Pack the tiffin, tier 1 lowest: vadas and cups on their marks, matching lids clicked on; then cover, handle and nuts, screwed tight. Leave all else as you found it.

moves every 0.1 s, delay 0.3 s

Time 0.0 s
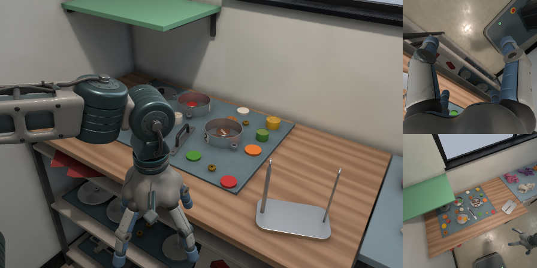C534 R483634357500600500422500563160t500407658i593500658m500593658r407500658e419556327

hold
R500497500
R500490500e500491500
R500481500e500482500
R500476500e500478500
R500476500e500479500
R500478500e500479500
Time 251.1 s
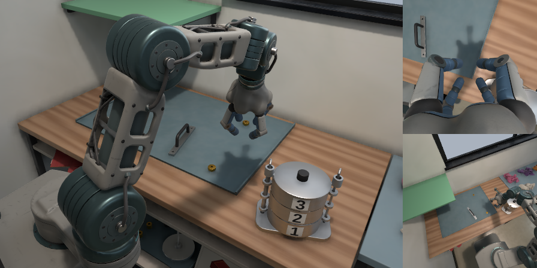C534 R532623439505595531548526416048t500467657i533500657m500533657r467500657e484547364

R462516537493502501500
R462516537492502501500
R462516536492502501500
R462516537492502501500
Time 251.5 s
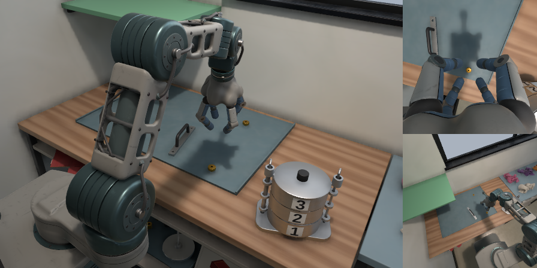C534 R517630455503598520545517412048t500467657i533500657m500533657r467500657e483549377

R463517536493501501500
R465519534493501501500e494517544
R469521529494501501500e493519538
R479522521496501500500
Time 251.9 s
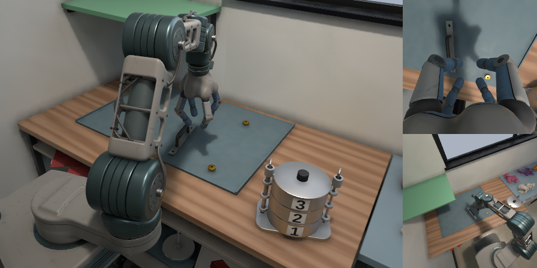C534 R501637470502600508542507410048t500467657i533500657m500533657r467500657e482553395

R488519512498501500500
R495511505
hold
hold
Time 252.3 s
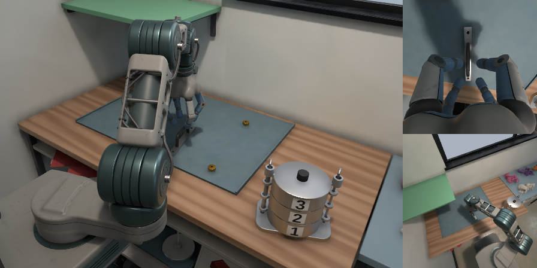C534 R490646482501600500541500409048t500467657i533500657m500533657r467500657e480560412

hold
R500508499t500505500i495500500m500496500r505500500
R500515499
R501517499m500496500
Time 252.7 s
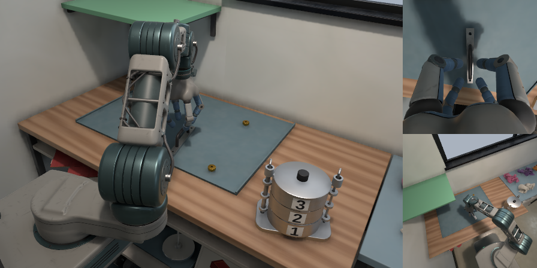C534 R489647482500600500540500408048t500467657i533500657m500533657r467500657e480561414

R501514500t500503499i496500499m500496499r504500499
R500508500t500506498i491500497m500492497r508500497
Rt500500501i499500500m500499500r500500501
Rt500498501i502500501m500501501r498500501
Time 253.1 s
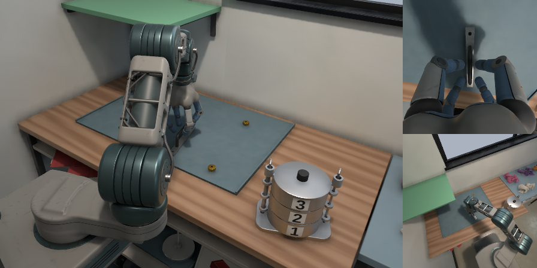C534 R489653482500600500540500408039t500472657i528500657m500529657r471500657e480563415

hold
Rt500506500i496500501m500497501r505500500
Rt500512500i489500500m500489501r512500500
Rt500512500i489500500m500489500
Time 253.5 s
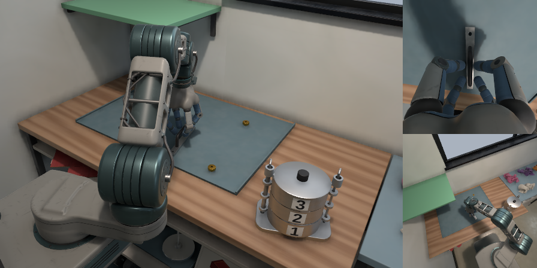C534 R489654482500600500540500409034t500473658i525500657m500526656r474500657e480563415

Rt500503499i495500499m500496499r504500499
Rt500506496i489500494m500490494r510500494
Rt500512492i480500488m500482489r518500489
R500498500t500514492i478500487m500480488r520500488
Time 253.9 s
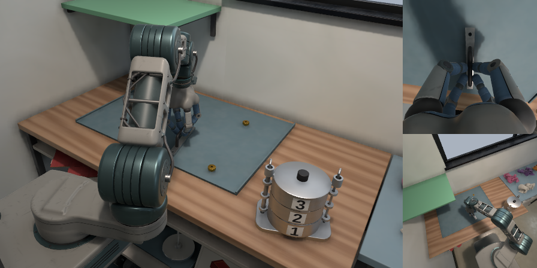C534 R489654482500600500540500409019t500482658i520500658m500520658r481500658e480563415

R501490499t500512493
R502481498500498500500m500482490r518500490
R508475491500494501500
R516472483500490501500
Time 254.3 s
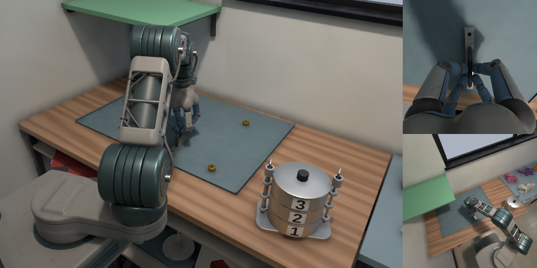C534 R489654482500600500540500409016t500483656i518500657m500518656r483500656e480563415

R525473474500485500500
R530475468500481500500
R533477465500480500500
R535477464500479500500e507491468
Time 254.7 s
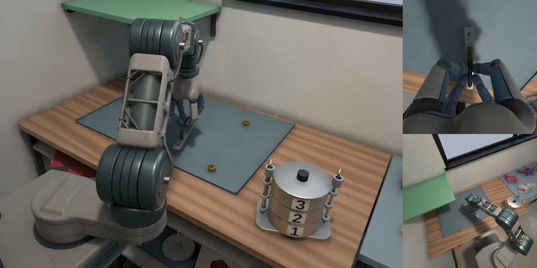C534 R494643477500600500550501414016t500483656i517500657m500518656r483500656e481559410

R534478464500478500500e506494469
R534479464500478500500
R534479464499479500500
R535479464499479500500
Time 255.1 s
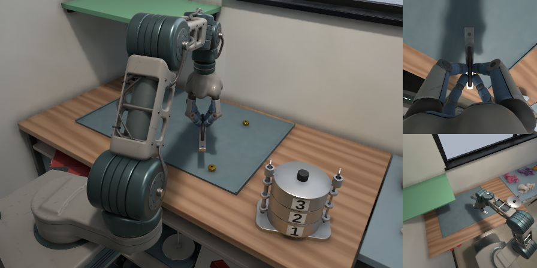C534 R508633461500600501574501433016t500483656i517500657m500518656r483500656e484553396

R534479464500479500500
R534479464500479500500
R534479464500478500500
R534479465500478500500
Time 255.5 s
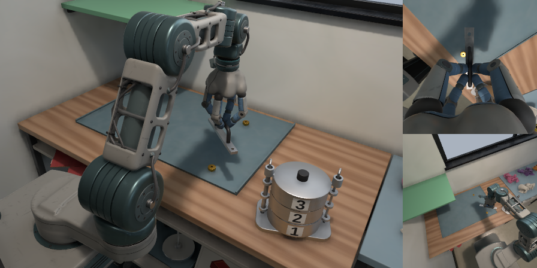C534 R522624445499600501591501459016t500483656i517500657m500518656r483500656e486550384

R535479464500479500500
R535479465500479500500e513503487
R533481466500480500500
R532482466500481500500
